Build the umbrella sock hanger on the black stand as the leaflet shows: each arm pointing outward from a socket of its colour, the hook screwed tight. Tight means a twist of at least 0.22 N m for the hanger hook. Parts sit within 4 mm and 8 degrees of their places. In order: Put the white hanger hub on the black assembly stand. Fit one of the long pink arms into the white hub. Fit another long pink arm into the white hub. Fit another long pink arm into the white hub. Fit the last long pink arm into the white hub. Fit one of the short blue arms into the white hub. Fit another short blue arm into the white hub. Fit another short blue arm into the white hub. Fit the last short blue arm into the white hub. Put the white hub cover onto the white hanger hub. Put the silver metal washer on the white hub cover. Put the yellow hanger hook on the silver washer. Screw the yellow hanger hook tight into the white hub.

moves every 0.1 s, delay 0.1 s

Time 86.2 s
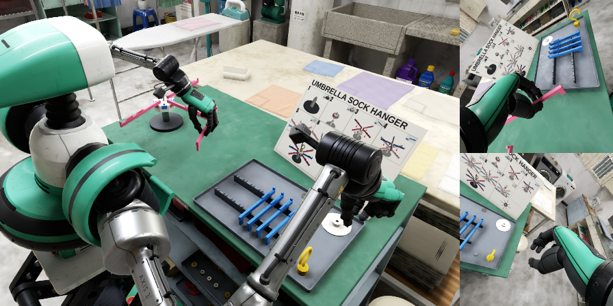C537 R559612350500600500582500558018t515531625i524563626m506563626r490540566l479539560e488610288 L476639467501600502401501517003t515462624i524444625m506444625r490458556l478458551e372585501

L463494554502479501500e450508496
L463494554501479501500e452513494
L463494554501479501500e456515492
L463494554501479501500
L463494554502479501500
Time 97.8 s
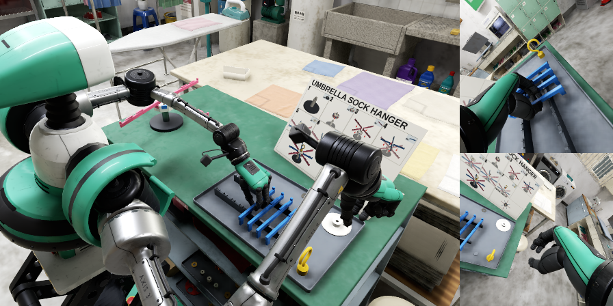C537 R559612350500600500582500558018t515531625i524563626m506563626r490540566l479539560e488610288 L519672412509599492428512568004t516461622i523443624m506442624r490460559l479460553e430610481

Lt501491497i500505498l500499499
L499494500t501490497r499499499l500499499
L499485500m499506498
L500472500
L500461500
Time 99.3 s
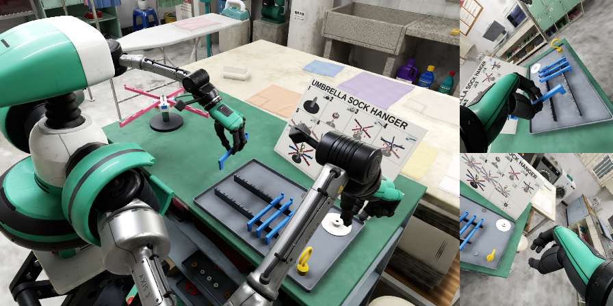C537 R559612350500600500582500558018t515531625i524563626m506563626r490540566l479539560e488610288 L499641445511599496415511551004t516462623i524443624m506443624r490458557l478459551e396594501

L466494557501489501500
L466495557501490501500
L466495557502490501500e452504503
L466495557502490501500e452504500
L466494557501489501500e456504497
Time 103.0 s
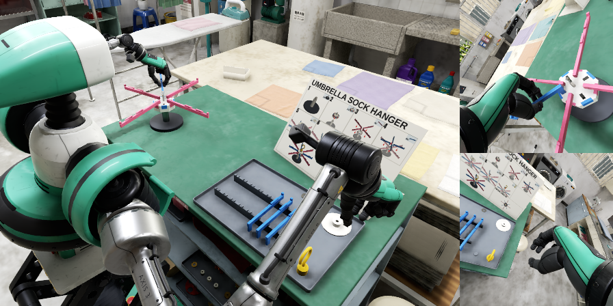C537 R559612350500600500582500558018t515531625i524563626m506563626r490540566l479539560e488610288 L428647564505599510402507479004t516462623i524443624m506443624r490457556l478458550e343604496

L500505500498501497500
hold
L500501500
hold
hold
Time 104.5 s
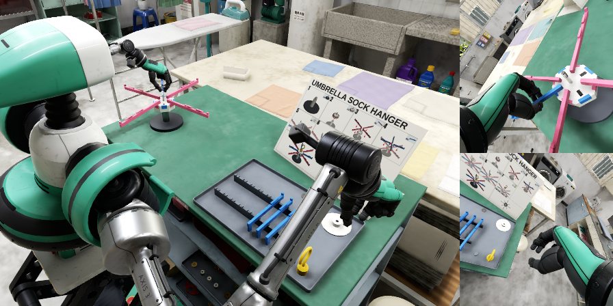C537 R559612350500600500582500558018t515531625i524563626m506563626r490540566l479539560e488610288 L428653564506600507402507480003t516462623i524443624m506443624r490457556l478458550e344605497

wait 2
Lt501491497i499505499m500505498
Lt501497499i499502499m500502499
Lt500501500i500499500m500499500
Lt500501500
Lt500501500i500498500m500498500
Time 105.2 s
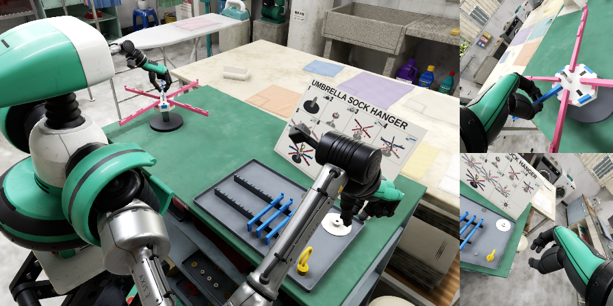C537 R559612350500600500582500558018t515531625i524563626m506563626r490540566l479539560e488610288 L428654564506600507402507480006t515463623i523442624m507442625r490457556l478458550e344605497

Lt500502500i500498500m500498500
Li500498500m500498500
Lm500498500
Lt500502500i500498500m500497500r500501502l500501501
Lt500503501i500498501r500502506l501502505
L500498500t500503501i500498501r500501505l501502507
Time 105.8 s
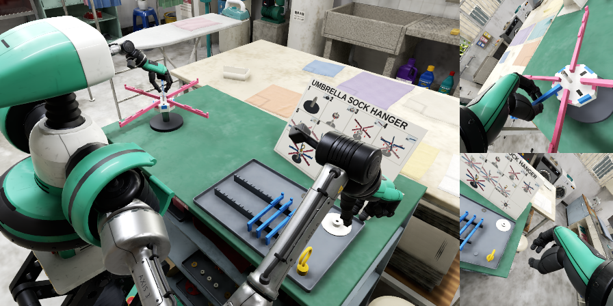C537 R559612350500600500582500558018t515531625i524563626m506563626r490540566l479539560e488610288 L428654564506600507402507480012t515466623i523439624m507438625r490458557l478458551e344605497

L500490500t500503501i500498501m500499501r500501503
L500479499r500502503l500500503
L501465497r500502504l500500502
L504457492500501501500r500501503
L513461478500504500500r500500502e499489500
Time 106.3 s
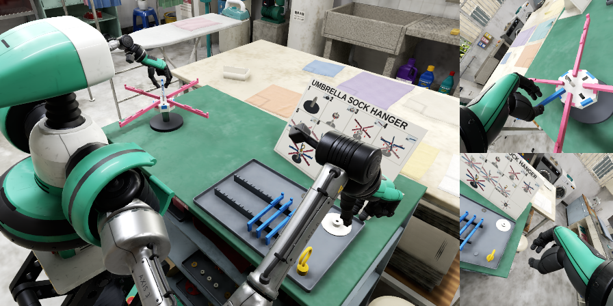C537 R559612350500600500582500558018t515531625i524563626m506563626r490540566l479539560e488610288 L428644563506600507402508480017t515469624i523437626m507437626r490461564l478460558e344603497

L523473462500507500500r500499501l501501501
L530488450499509500500r500499501
L533500445499510500500r500499501
L534507442499510499500
L535508442499510499500
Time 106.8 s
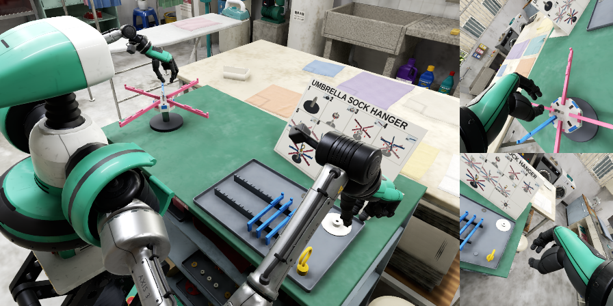C537 R559612349500600500582500558018t515531625i524563626m506563626r490540566l479539560e488610288 L442635542507600506401507493017t515469624i523437626m507437626r490460566l479461560e343602496

L535507442499511499500
L535507442499511499500e513495506
L535508441499511499500
L535507442499511500500
L535508442499510500500
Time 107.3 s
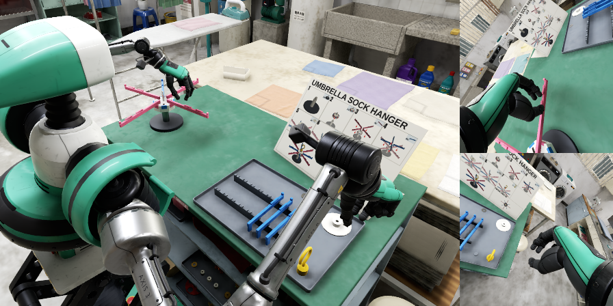C537 R559612350500600500582500558018t515531625i524563626m506563626r490540566l479539560e488610288 L460639512509600503401509512017t515469624i523437626m507437626r490460566l479461560e351600500

L535507442499510499500
L535507442499510499500e534495508
Re500499500 L535507442499511499500e540491506
L535508442499511499500
L535506442499511499500
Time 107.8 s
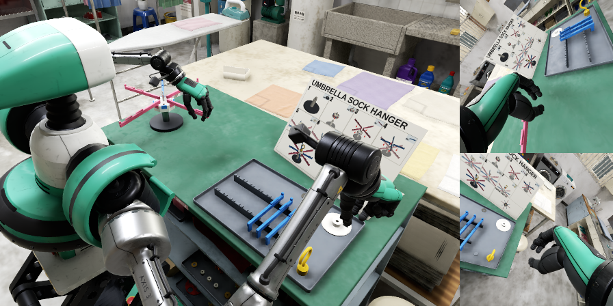C537 R559612350500600500582500558018t515531625i524563626m506563626r490540566l479539560e488610288 L478643483509600500405509530017t515469624i523437626m507437626r490460566l479461560e370597504

L534508442499510499500
L535507442499510499500e552497495
L535508443499510499500e553497491
L535507443499510499500e553498487
L535507442499510499500e553502483
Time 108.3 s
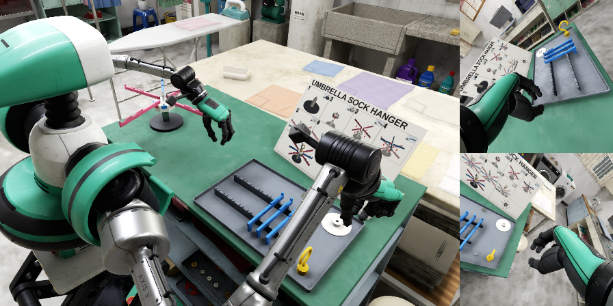C537 R559612350500600500582500558018t515531625i524563626m506563626r490540566l479539560e488610288 L496647453510599497412510546017t515469624i523437626m507437626r490460566l479461560e396596501

L536506442499511499500e555504477
L536507442499511499500e553506473
L535507443499510499500e550508469
L535509444499510499500e547511465
L533511447499509499500e545514461
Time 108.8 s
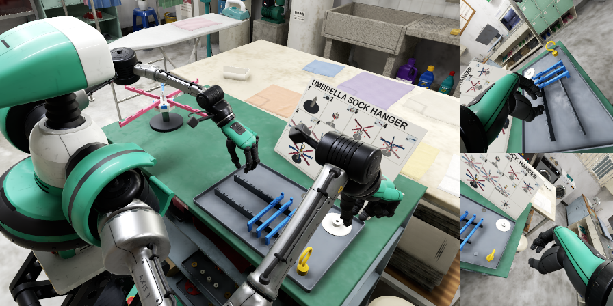C537 R559612350500600500582500558018t515531625i524563626m506563626r490540566l479539560e488610288 L514650423509599493422511562017t515469624i523437626m507437626r490460566l479461560e424599487

L527518456499508499500e535517465
L520525469499505499500e524524473
L512528484500503499500e512528484
L505525495e504528493
L501516501e500518499
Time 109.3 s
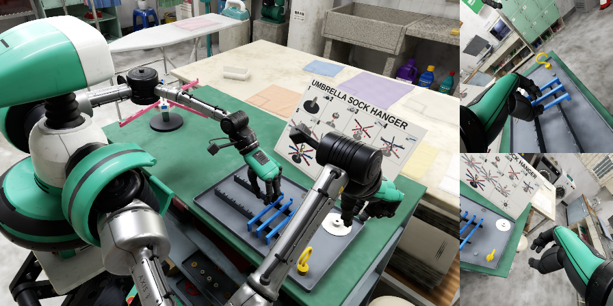C537 R560612349500600500582500558018t515531625i524563626m506563626r490540566l479539560e488609288 L525661406508599492429512570017t515469624i523437626m507437626r490460566l479461560e435611474

hold
hold
hold
hold
hold
L500508501499499500500t500499500i500501500m500501500
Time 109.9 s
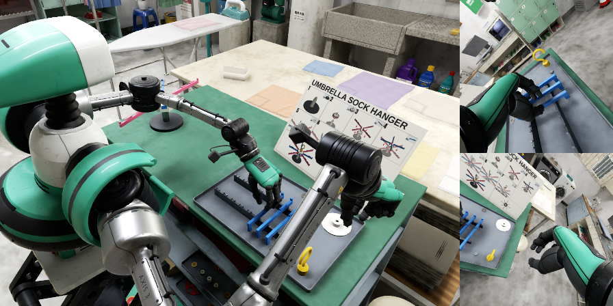C537 R559612349500600500582500558018t515531625i524563626m506563626r490540566l479539560e488610288 L525664406509599492429512570017t515469624i523437626m507437626r490460566l479461560e435613475

L500516501499498501500t500494499i500504499m499504499r500500499l500500499e499514499
L500520500t500498499i500502499m500502499r500500501l501500500e499520497
L500517500t500493498i500504499m500504498r500500499l500500499e499516497
L500510500t500502501i500499501m500499501r500500501l500500501e499508499
Li500499501m500499501
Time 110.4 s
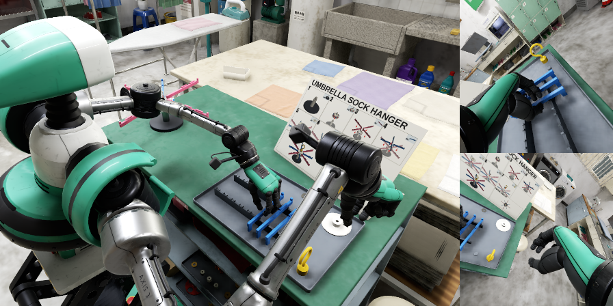C537 R560612350500600500582500558018t515531625i524563626m506563626r490540566l479539560e488610288 L525672406508599491428512568008t515464623i523441625m506441624r490460565l479461559e434619474

hold
Lm500498501
hold
Lm500498501
Lm500497501
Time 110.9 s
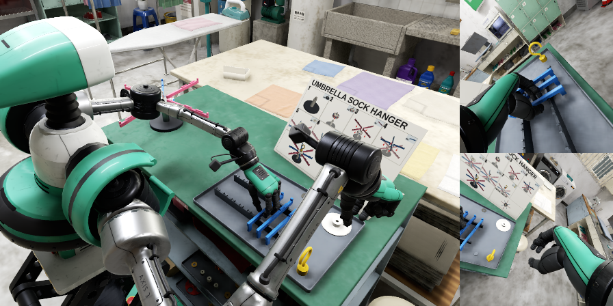C537 R559612350500600500582500558018t515531625i524563626m506563626r490540566l479539560e488610288 L525671406509599491428512568013t515468625i523439626m506440625r490460566l479461560e434619474

Lt500494500i500505500m500504500
Lm500505500
Lt500494500i500506500m500505500
Lt500496500i500506500m500501500
Lt500494498i500503499m500503499r500500499l500500499
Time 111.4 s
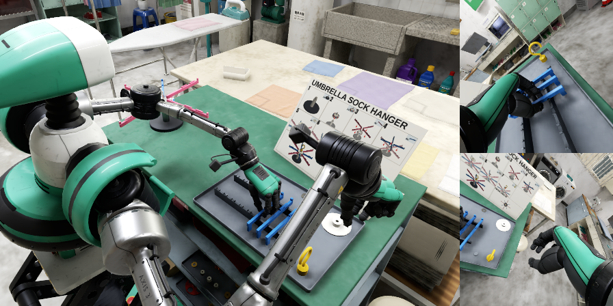C537 R559612349500600500582500558018t515531625i524563626m506563626r490540566l479539560e488610288 L525671406509599491428512568005t515464625i524444626m506443626r490460566l479461560e434619474

Lt501488495i499505497m499505497r500500497l500500497
Lt502483493i498508496m499508496l501500497
Lr500500497
Lr500500497l501499497
hold
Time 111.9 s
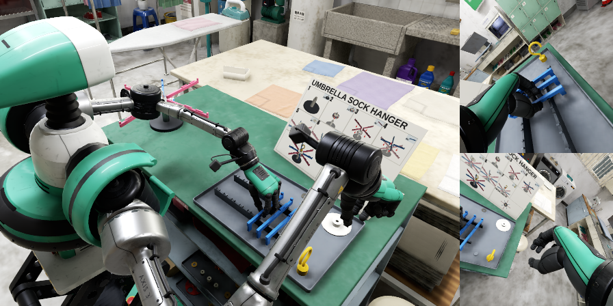C537 R559612350500600500582500558018t515531625i524563626m506563626r490540566l479539560e488610288 L525672406508599491428512568003t515462624i524444626m506444625r490460563l479461557e434619474

Lr500500497
Li498509497r500500497l500500498
L500494500
L499485500r500499497l500500498
L499472500
L499462500
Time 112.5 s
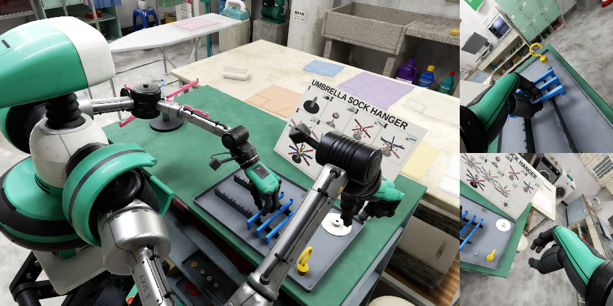C537 R560612350500600500582500558018t515531625i524563626m506563626r490540566l479539560e488610288 L525668406508599491428512568003t515462624i524444626m506444625r490460558l479460553e434617475

L498455503501498500500r499499499l500499499
L493453508501495500500e494473511
L484458518501490500500e484471521
L473468531500483500500r500499499l500499499e471472532
L464479542501478500500e460475538
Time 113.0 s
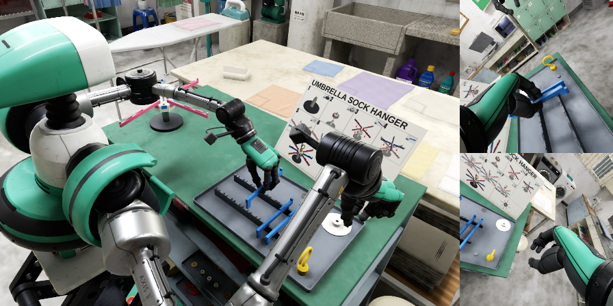C537 R560612349500600500582500558018t515531625i524563626m506563626r490540566l479539560e488610288 L521647411510599493422512561003t515462624i524444626m506444625r490459557l478459552e428604483

L459488547501474500500e455480537
L458493548501473500500e452485533
L458494549501472501500e453488527
L458494549501472501500e453489522
L458495549501472501500e454493518
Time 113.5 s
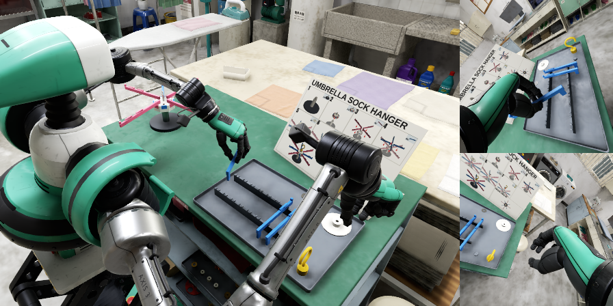C537 R559612350500600500582500558018t515531625i524563626m506563626r490540566l479539560e488610288 L498641437512599500402512515003t515462624i524444626m506444625r490458556l478458551e404597498

L458494549501473501500e454494514
L458494550501473502500e455494510
L458494550501473502500e455495507
L458495550501472502500e455498505
L458495549501472502500e457498502
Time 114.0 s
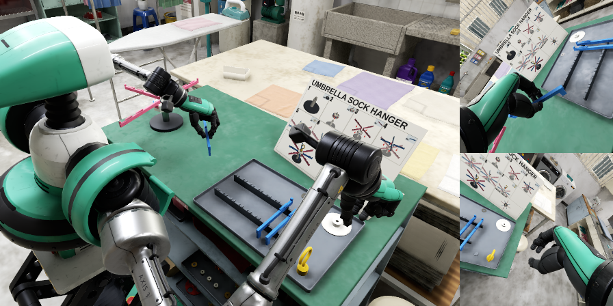C537 R559612350500600500582500558018t515531625i524563626m506563626r490540566l479539560e488610288 L479638460510599505404511473003t515462624i524444626m506444625r490458556l478458551e379595503

L458494550501472502500e458499499
L458495550500472503500e459502498
L459494550500472502500e462503495
L458495550500473503500e464504494
L458494550501473502500e466504492
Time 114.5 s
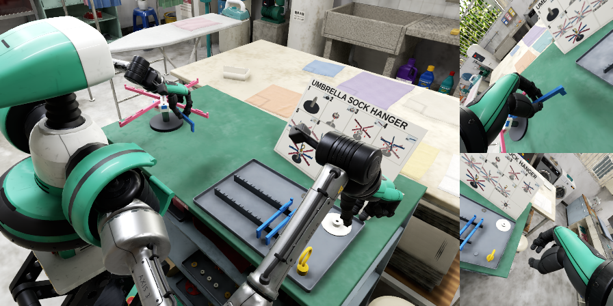C537 R559612350500600500582500558018t515531625i524563626m506563626r490540566l479539560e488610288 L457635485505600509428509431003t515462624i524444626m506444625r490458556l478458551e358596501

L458495550500472503500
L458495550500472502500
L458494551500472502500
L458495551500472502500
L458494551499472502500
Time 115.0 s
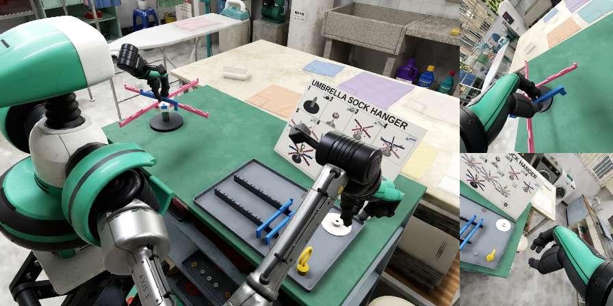C537 R559612350500600500582500558018t515531625i524563626m506563626r490540566l479539560e488610288 L436632510498600509468508406003t515462624i524444626m506444625r490458556l478458551e344599496

L458495550499472502500
L460498549499473502500
L462504546499475502500
L469513538500480502500
L479524526500486502500t502485495i498510496r500499500
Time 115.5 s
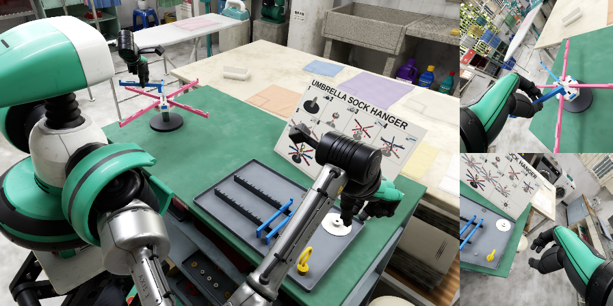C537 R559612350500600500582500558018t515531625i524563626m506563626r490540566l479539560e488610288 L415631533493600505513506401003t515462624i524444626m506444625r490458556l478458551e338602494

L489528514500492501500
L495526506
L499518501
L500509500
hold
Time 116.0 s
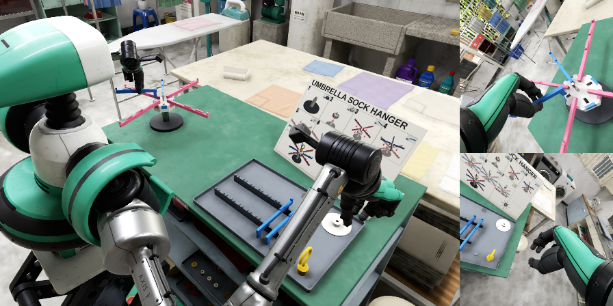C537 R559612350500600500582500558018t515531625i524563626m506563626r490540566l479539560e488610288 L411643538491600504522506403003t515462624i524445625m506444625r490457556l478458551e337604493

hold
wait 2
L500505500
L499510501
L499510501
L500506501
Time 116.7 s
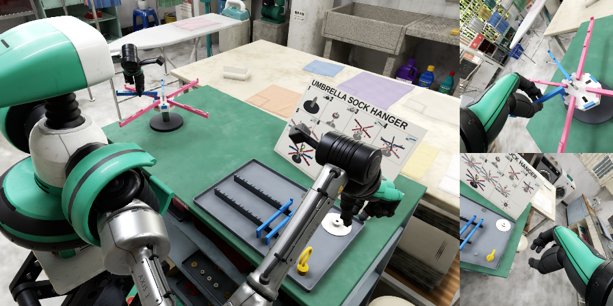C537 R559612350500600500582500558018t515531625i524563626m506563626r490540566l479539560e488610288 L411645539491600504522506403003t515462624i524445625m506444625r490457556l478458551e337604493

L500504500
L500503499
L501502499501499501500
L502502499501498502500
L501503499501498501500e504497503
